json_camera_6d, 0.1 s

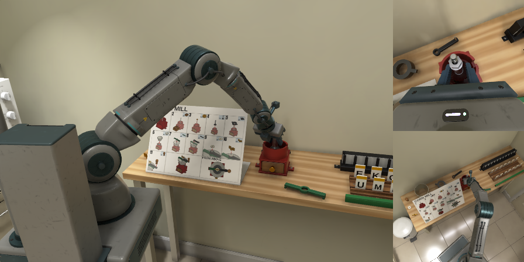R 323 41 1381, 44 49 75, 78 20 -59, 34. Base. Camera 727, -6 -92 -39
{"arm": {"position": [0.323, 0.041, 1.381], "rotation": [0.441, -0.847, 0.298, 0.784, 0.202, -0.586], "gripper": 0.034}, "base": [0.000, 0.000, 0.000]}

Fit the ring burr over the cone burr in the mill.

{"arm": {"position": [0.315, 0.031, 1.367], "rotation": [0.443, -0.845, 0.298, 0.784, 0.204, -0.587], "gripper": 0.034}, "base": [0.000, 0.000, 0.000]}
